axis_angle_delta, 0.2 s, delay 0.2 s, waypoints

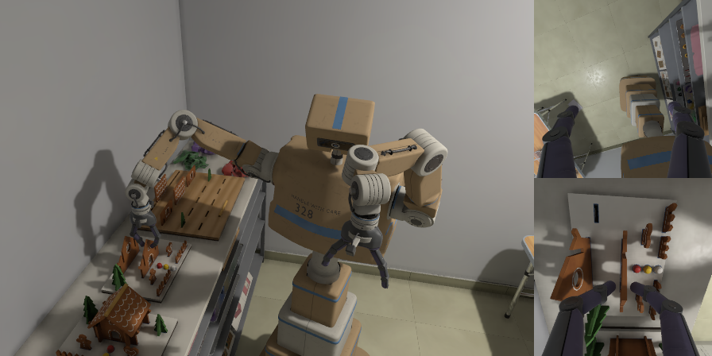R 326 -569 118, 0 2 -100, -30 96 2, 20, tips 0 -19 146, 0 18 146. L 398 187 401, 0 0 -100, 0 -100 0, 126, tips 0 75 146, 0 -74 147. Base. Camera 1151 321 1094, -77 -39 -51, -47 88 3

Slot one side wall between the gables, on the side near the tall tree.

right position: -0.3 -0.1 4.3; rotation: 0.11 -0.99 -0.03 0.5; gripper: 2.0; thumb: 0.0 -0.1 0.0; index: 0.0 0.1 0.0
left position: 0.0 0.0 0.0; rotation: -0.75 -0.66 0.07 0.1
base: 0.1 0.0 0.0
